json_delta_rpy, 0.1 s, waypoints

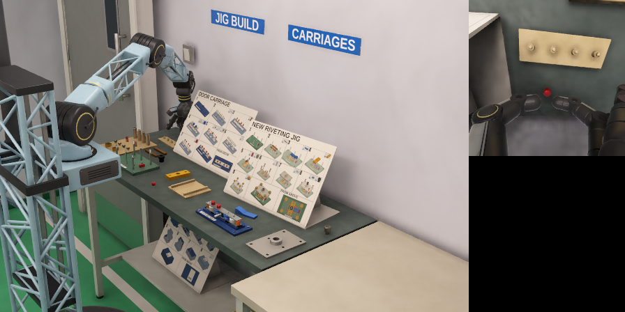R 843 447 29, 7 2 -100, 4 100 2, 18, tips 0 -22 158, 30 125 157, 0 19 160, -30 122 159. Base. Camera -752 -1840 1011, 59 72 -36, 77 -64 0

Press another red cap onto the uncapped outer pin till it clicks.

{"arm": {"position": {"x": 1.3, "y": 1.5, "z": -16.0}, "rotation": {"roll": 0.0, "pitch": -0.2, "yaw": -0.2}, "grip": 0.11, "thumb": {"thumb_x": 0.0, "thumb_y": 0.0, "thumb_z": 0.1}, "index": {"index_x": 0.0, "index_y": -0.8, "index_z": 0.3}, "middle": {"middle_x": 0.0, "middle_y": -0.4, "middle_z": -0.1}, "ring": {"ring_x": 0.0, "ring_y": 3.0, "ring_z": -3.0}}, "base": {"forward": 0.1, "left": 0.0, "turn_left": 0.0}}
